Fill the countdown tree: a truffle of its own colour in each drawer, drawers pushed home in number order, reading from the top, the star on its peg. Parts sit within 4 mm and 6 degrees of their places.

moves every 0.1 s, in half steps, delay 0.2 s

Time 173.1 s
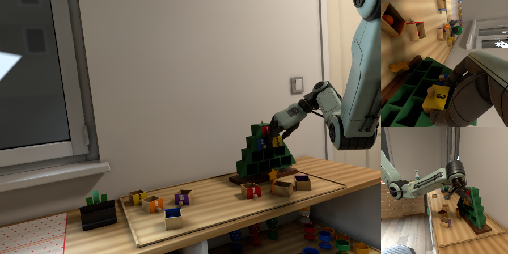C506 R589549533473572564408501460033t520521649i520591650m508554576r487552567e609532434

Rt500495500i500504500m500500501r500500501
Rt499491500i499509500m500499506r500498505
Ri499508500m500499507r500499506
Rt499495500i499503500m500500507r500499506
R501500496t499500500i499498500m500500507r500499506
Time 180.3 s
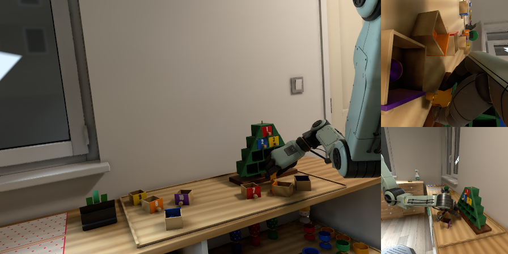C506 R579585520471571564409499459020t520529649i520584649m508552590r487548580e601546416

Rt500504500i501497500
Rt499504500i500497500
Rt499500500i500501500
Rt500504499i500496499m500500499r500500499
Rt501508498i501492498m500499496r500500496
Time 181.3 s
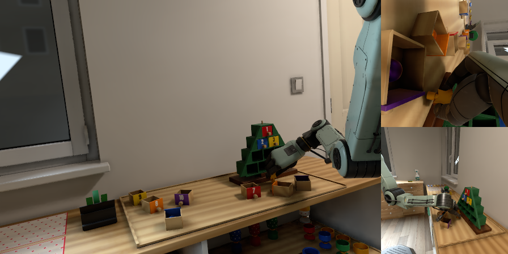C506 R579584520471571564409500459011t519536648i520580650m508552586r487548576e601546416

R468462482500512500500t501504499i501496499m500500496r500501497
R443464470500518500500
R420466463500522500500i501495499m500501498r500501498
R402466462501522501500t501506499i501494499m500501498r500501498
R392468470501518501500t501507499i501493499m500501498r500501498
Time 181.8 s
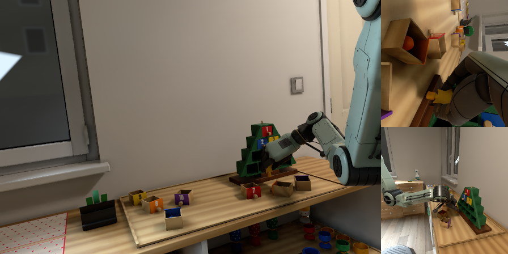C506 R573576516477571566405500468012t520535648i521580650m509552579r487549571e597550410

R387470484500512500500t501508498i501492498m500501498r500501498
R390482505t501509498i501491498r500502499
R395500526501494501500i501490498
R409518541500484503500t501510497i501489497r500501499
R425534550500476503500t501511497m500500499
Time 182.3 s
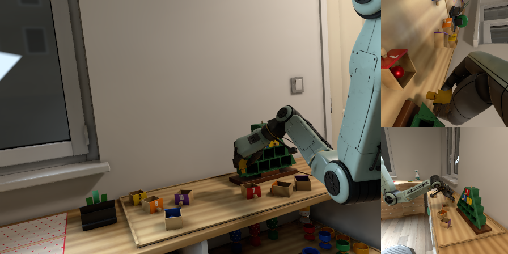C506 R544568511488571569402500482012t520535648i521580650m508554576r487551568e586554401

R444544547501476501500
R469546531501480501500
R485542516501486501500
R497532506
R501520501t501509498i501491498
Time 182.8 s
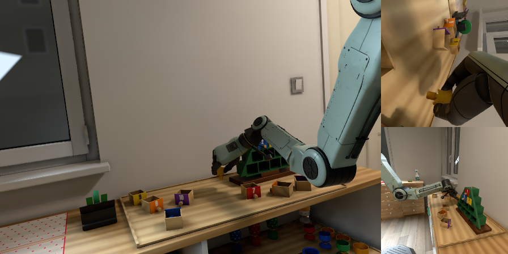C506 R524577522475571566406500465012t520535648i520580649m509554576r487552567e580548415

Rt501505499i501495499
Rt500504499i500496499m500500501r500500501
Rm500500502r500499502
hold
R500502500501498501500m500500502
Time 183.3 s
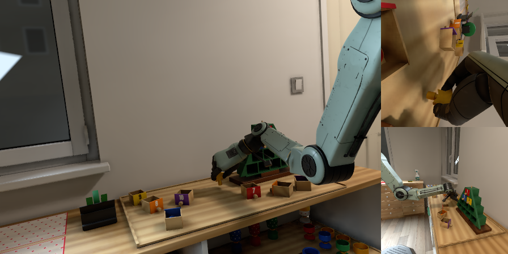C506 R524582522473571566407500463013t520535648i520580650m508554576r487552568e580547416

R501504499504498504500
R504506498510498507500
R504508498516498509500
R503510497515500511500
R501510499512500508500
R501510499507498504500
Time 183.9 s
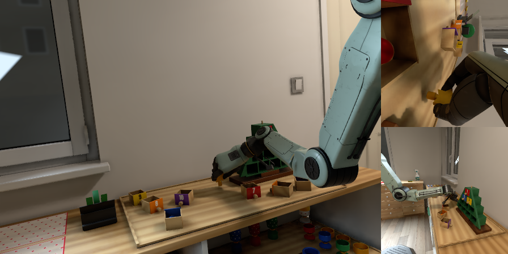C506 R524583522469564570408498461013t520535648i520580650m508554578r487551569e581549413

R500510500
R500508500
R500504500
hold
hold
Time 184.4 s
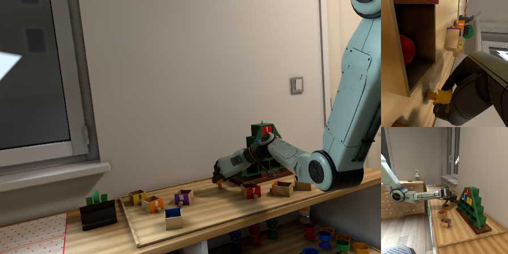C506 R524585522466559573408497460013t520535648i520580650m508554578r487551569e582550411

Rt501503499i501496499r500500501
Rt500501500i500499500
Rt500499500i500501500r500500499
Rr500500499
Rt500499500i500501500
Rt500499500i500501500
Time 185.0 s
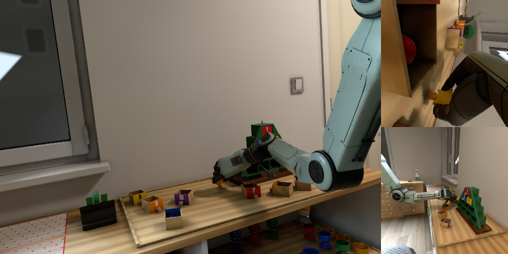C506 R524585522466559573408497460015t520534649i520581650m508554578r487551569e582550411

Rt500497500i500503500
Rt500492500i500506500m500499503r500499503
Rt500489500i500510500m500499506r500499506
Rt500487500i499512500m500499508r500499507
Rt500488500i500511500m499500507r500499506
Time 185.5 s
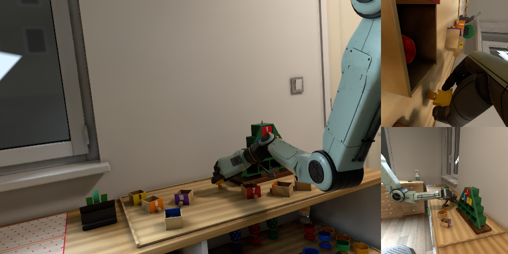C506 R524585522466559573408497460022t520528649i520586650m508553580r487550570e582550411

Rt500492500i500506500m499500505r500499505
Ri500502500
hold
Rm500500501r500500501
hold
R500498500
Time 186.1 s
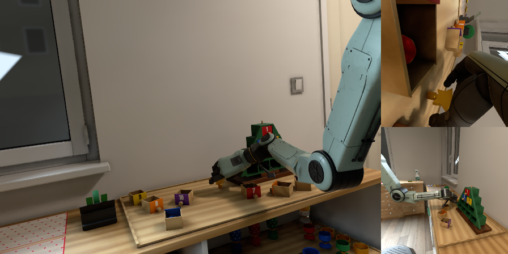C506 R524585522466559573408497460042t520514649i520598650m508552589r487549579e582550411

R500492500
R500482500
R500466500
R500454500
R500458500501500501500
R500468500
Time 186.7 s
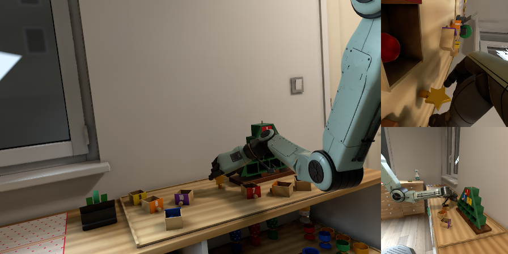C506 R524580522466559573408497460042t520514649i520598650m508552590r487549580e582550411

R500482500
hold
hold
R503494497500508500500t500502500i500498500
R507486495500516503500t500505500i500495500
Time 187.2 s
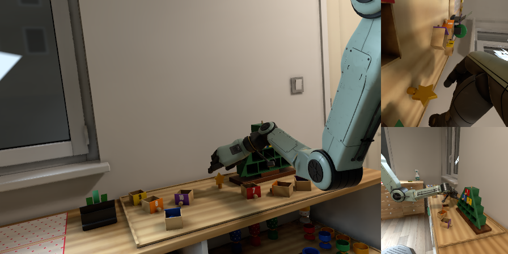C506 R524574522466558574408497460042t520514649i520598650m508552590r487549580e582550411

R514478488499526504500t500508500i500492500
R523470483496536507500t500510500i500490500
R534462477495546512500t499511500i500489500
R543460474492552515500t500510500i501490500
R545464474489554515500t500500499i500498500
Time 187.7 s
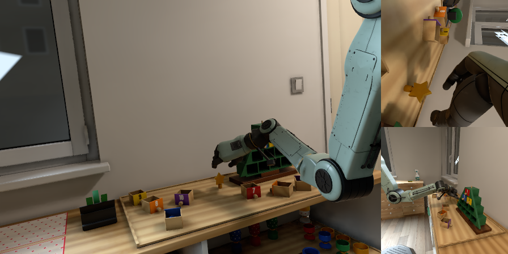C506 R529568520482559578402492483028t520523649i520589650m508552589r487549580e583553403

R546468477485552516500t501498500i499500500
R547472481484550518500t500500501i500498500
R550476483483552519500t500503500
R552480482480552522500t500505500
R553486483480550522500t500504499i500496499
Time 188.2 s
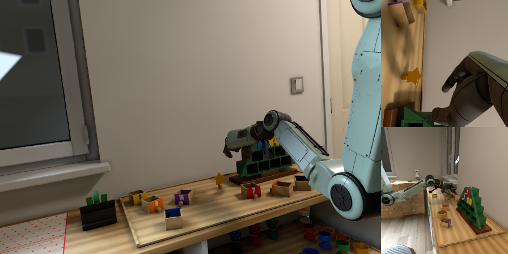C506 R544560513510569572409478534021t520528649i520583650m508552589r487549580e584558389

R556490486478548524500t499500500i499500500
R559494489478548524500t499500500i499500500
R559498492478548524500t500504499i500496499m500500499r500500499
R561502493477548525500t501500500i500500501m501500500r500499500
R565508494477548525500t500502500i500499500m501500500
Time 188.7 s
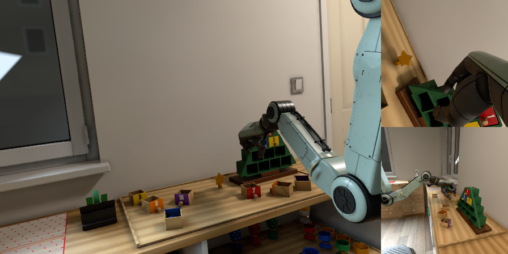C506 R560557508521585549441471575016t519531648i520581650m508552589r487549580e584558387

R568512497480550525500t501505499i501495499m500500498r500500498
R571514499480550525500t500500501i500501500m499500501r500501500
R575518501480550525500
R581524500481550521500i499504501
R584526503483552519500r500500501
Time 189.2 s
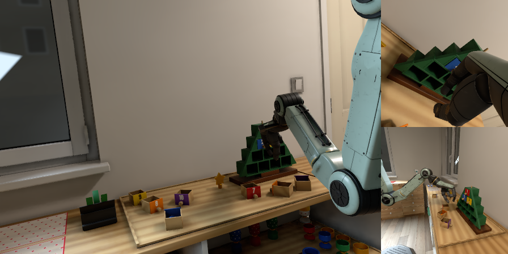C506 R578560506514597522489479597011t520534648i521578650m508552589r487549579e585557392

R587528506484554518500
R588532507487552515500
R578532506489548509500
R563528506493542505500
R540522504496532502500
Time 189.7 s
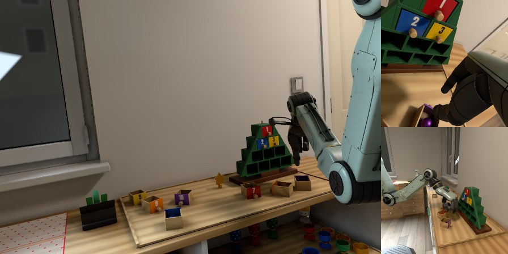C506 R601568506502600504540496592015t520532649i520580650m508552590r487549580e589555399

R520514502497520500500
R507506501499510499500
hold
hold
R499512501
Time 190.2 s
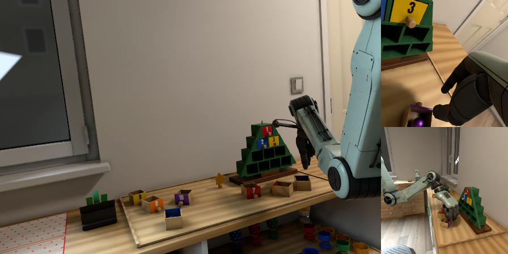C506 R609572507500600500559500581015t520532649i520580650m508552590r487549580e591553403

R499524501500498500500
R500534500
R500538500500498500500
R499532499
R499522499
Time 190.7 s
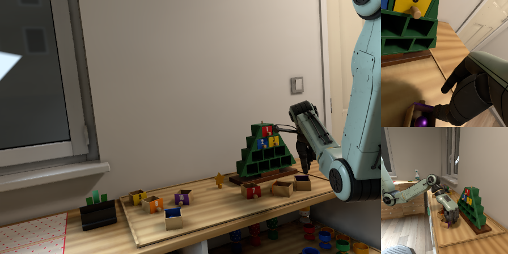C506 R609578507500600500558500581015t520532649i520580650m508552590r487549580e590554401

R500518500
R500516500500500500500
hold
hold
hold
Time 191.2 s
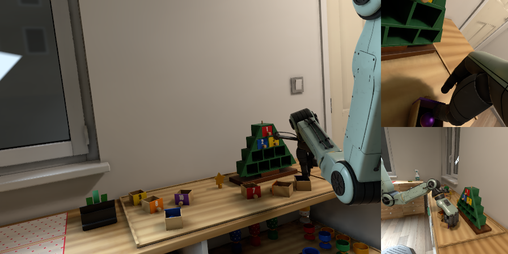C506 R609584507500600500558500582015t520532649i520580650m508552590r487549580e590555399

R500500500
hold
R499500499
R496500499
R494500497
R494498497
R494498497
R496500499
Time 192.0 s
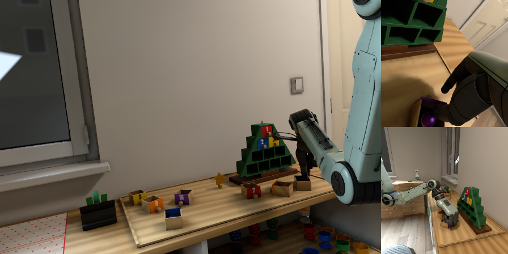C506 R608584507500600500558500582015t520532649i520580650m508552590r487549580e590555398

hold
hold
R500494500
R501486499
R501476499
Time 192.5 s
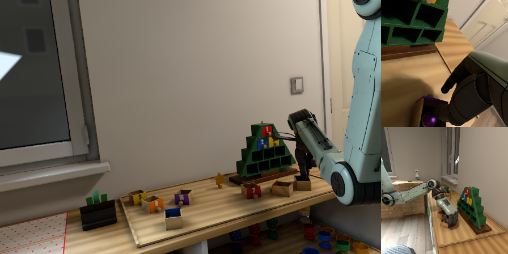C506 R607584507500600500558500582015t520532649i520580650m508552590r487549580e590555398

R501466501
R500462500
R500464500
R500472500
R500480500
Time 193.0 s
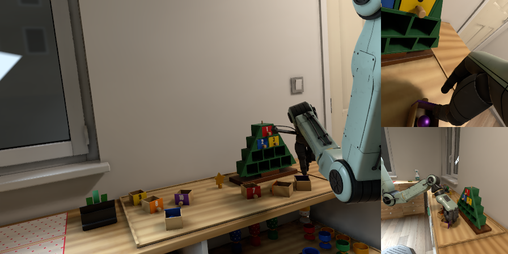C506 R607577507500600500558500582015t520532649i520580650m508552590r487549580e590554401

hold
hold
hold
R500492500500496500500t500498500i500502500
R500484500500490500500t500494500i499505500
